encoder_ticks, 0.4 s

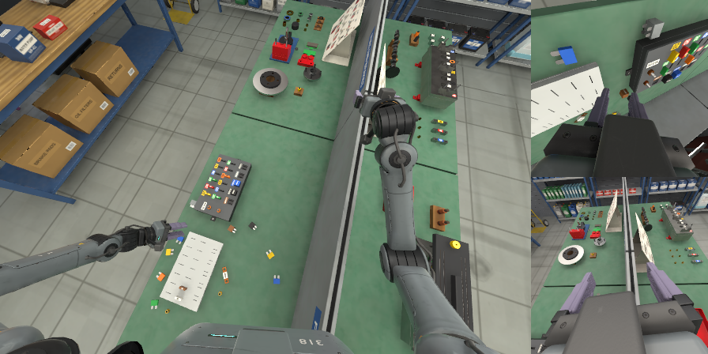R joints 25 20 -11 105 0 -70 20, 684 -314 512, 85 -19 -49, -16 -98 9, 94. L joints 34 75 -104 90 2 21 157, 280 379 111, 28 -58 -76, 75 -36 55, 37. Torso joints 716. Base. Camera 216 3 973, 36 2 -93, 6 -100 0
2335,2280,1928,3241,2045,1252,2280,94,2431,2898,867,3076,2071,2282,3837,37,716,0,0,2048

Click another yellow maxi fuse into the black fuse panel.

2335,2281,1927,3241,2046,1252,2281,94,2328,2905,957,2959,2001,2483,4008,37,716,0,0,2048
